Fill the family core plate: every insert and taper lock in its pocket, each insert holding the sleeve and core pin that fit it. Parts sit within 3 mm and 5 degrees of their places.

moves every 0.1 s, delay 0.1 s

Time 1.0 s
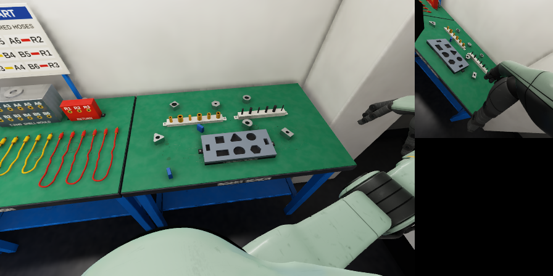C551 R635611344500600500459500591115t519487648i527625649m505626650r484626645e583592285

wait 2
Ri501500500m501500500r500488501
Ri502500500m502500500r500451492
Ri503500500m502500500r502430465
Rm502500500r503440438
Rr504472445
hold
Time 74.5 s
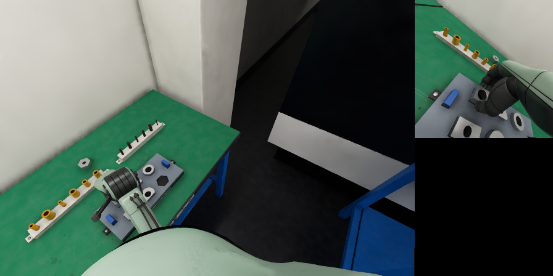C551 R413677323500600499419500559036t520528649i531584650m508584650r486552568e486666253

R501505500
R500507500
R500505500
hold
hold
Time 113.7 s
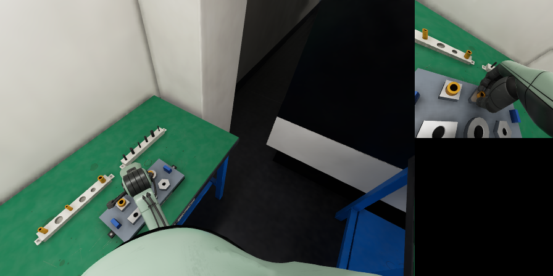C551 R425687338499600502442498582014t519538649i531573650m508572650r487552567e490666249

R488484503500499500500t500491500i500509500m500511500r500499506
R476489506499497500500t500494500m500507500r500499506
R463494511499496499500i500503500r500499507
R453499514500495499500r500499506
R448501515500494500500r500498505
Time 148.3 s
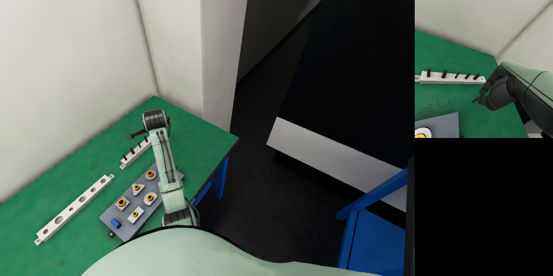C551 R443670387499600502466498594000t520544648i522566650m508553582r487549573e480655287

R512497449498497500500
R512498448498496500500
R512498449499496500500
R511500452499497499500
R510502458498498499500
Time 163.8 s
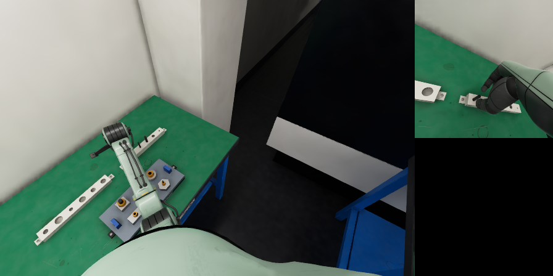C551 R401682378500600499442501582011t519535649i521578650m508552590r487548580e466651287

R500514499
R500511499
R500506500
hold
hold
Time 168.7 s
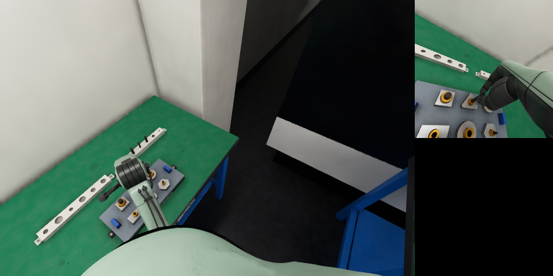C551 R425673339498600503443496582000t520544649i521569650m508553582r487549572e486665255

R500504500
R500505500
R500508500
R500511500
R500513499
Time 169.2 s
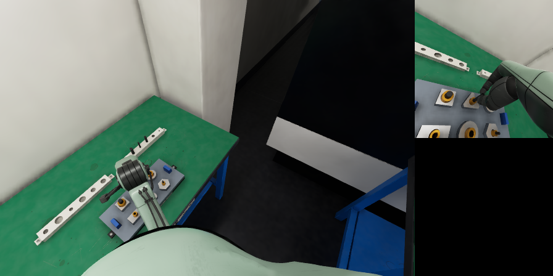C551 R425676339498600503443496582000t519544649i521569650m508553582r487549572e487666254

R500513499
R501513500
R500512500
R500508500
R500504500
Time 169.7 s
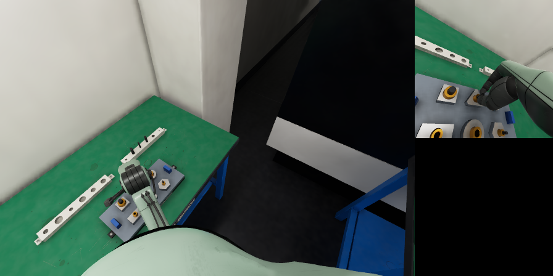C551 R425683339498600503443496582000t518544649i521569650m508553582r487549572e489666250

hold
Rt502504499i501496498
hold
hold
R500500500t500503499i500497499
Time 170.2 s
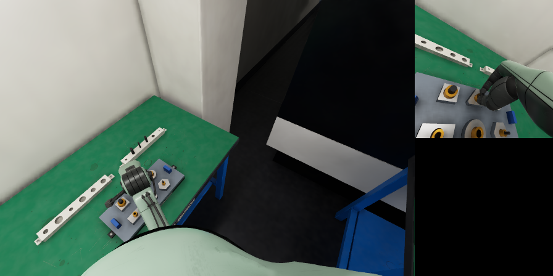C551 R425684339498600503443496582000t519544649i522569650m508553582r487549572e489666250

R500501500t500501500i500499500
Rt500499500i500500501
Rt500499500i500501500
Rt500499500
R500498500t500499500i500501499
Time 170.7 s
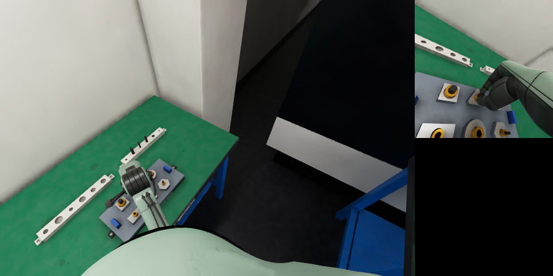C551 R425685339498600503443496582000t519542649i522570651m508553582r487549572e490666250

R500491500t500497500i500503500
R500484501t500493500i499507500m500500502r500500502
R497484508t500493500m500500503r500499505
R493487518499502500500r500499506
R489492531499504499500m500500503
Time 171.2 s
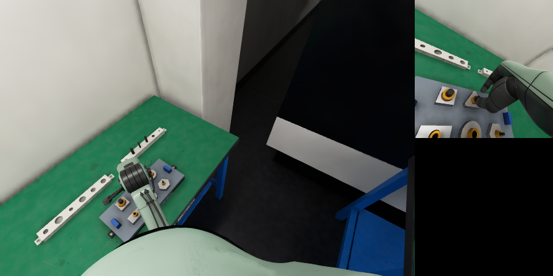C551 R424679340497600504443496582008t519536649i521576650m508553583r487549575e487666253

R485497542499504499500
R483500548499505500500m499500503r500500501
R483502549500505500500m499500503r500500501
R483503549500505499500
R483503548500505499500m500500502
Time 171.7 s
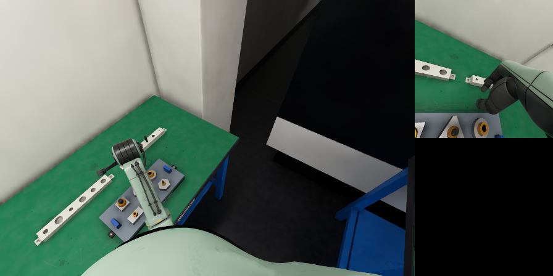C551 R416678362499600501450499586011t519534649i521577650m508552587r487548579e476660273

R483504545500505500500
R485505540501504500500
R490506530501503500500
R494508519501502500500
R497511509
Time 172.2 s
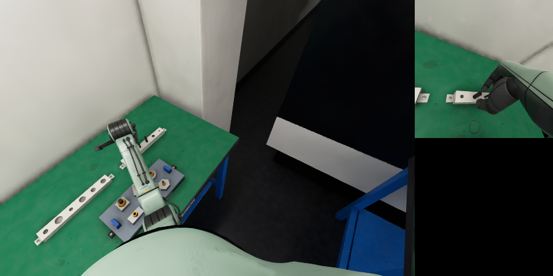C551 R408680385501600499456501590011t519534649i521577650m508552589r487548579e467650290

R499514502501501501500
R501514499
R501510500
R500505500
hold
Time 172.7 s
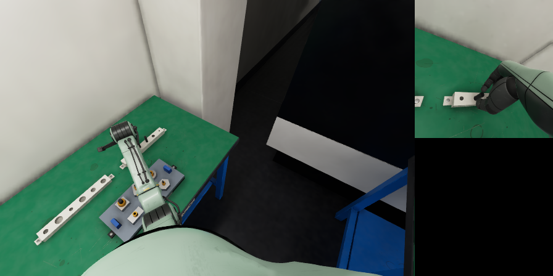C551 R407687388500600499458500591011t519534649i521577650m508552589r487548579e467650290

hold
hold
Rt500504500i500497500
Rt500506500i500496500
Ri500496500
Rt500505500i500495500
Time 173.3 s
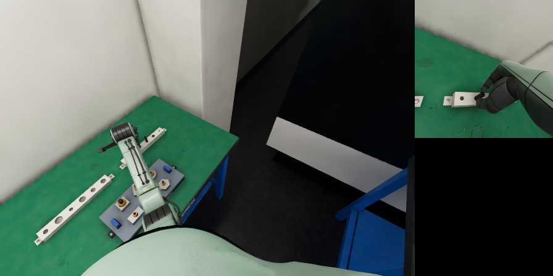C551 R407687387500600500458500591007t519537649i521575650m508552589r487548579e467650290

Rt500505500i500495500
Rt500505500i500495500
Rt500502499i500498499
Rt501505498i501495498m500500497r500500497
R500497500m500500496r500500496
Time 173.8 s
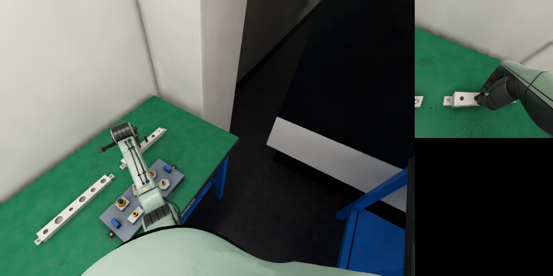C551 R407687387500600500458500591001t519542649i521572651m508552589r487548579e467650290

R500489500t501507499i501494499
R501481500m500500496r500500497
R502476498m500500496r500501497
R508474491
R518474480t501506498m500500497r500501498
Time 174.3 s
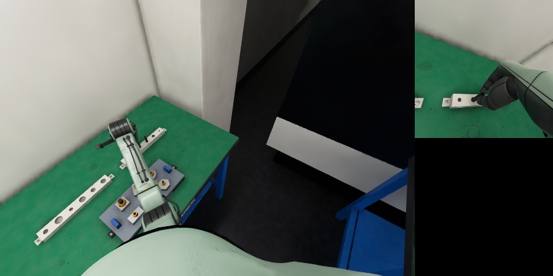C551 R408680387500600500458500591000t519543649i521571651m508553583r487549574e466649291

R526478471
R531485466
R532491463
R532495463
R531497465
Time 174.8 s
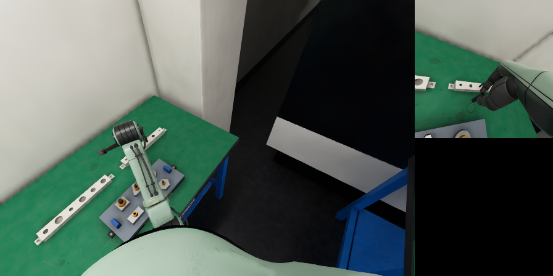C551 R422669372499600501458499591000t519543649i521571651m508553581r487550572e474657281

R529499467
R524501473
R516504482499500499500
R508505490
R503503497
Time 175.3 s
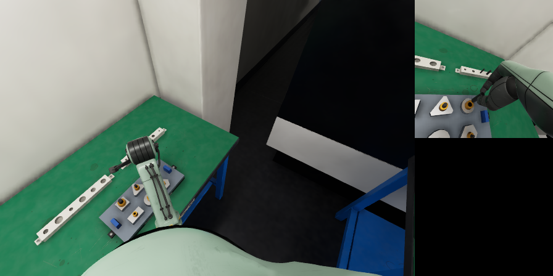C551 R435669356499600501458499591000t519543649i521571651m508553581r487550572e482663267

R501500500
hold
hold
R500503499501500500500
R500506499502500501500
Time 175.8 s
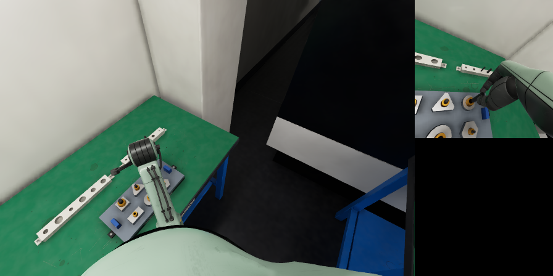C551 R436670355500600500458500591000t519543649i521571651m508553581r487550572e483663267

R500507498502500501500
R500505499502500501500
R500503500
hold
hold
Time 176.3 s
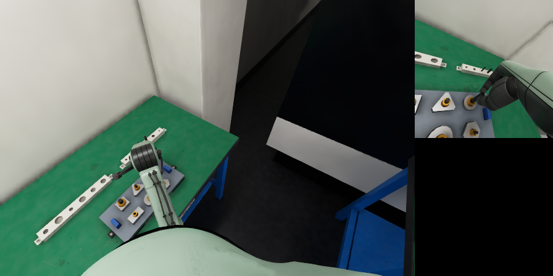C551 R436673355499600503458496591000t519543649i521571651m508553581r487550572e485664263

hold
R500501499
hold
R500502499
R500503500
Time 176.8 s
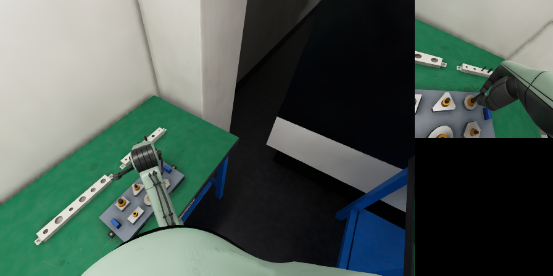C551 R436673355499600503458496591000t519543649i521571651m508553581r487550572e485664262

R500504500
R500505500
R500508500
R500511500
R500513500
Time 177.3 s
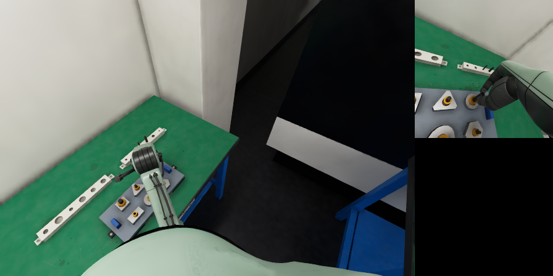C551 R436677355499600503458497591000t519543649i521571651m508553581r487550572e486664261

R500513500
R500513499
R500512499
R500508500
hold
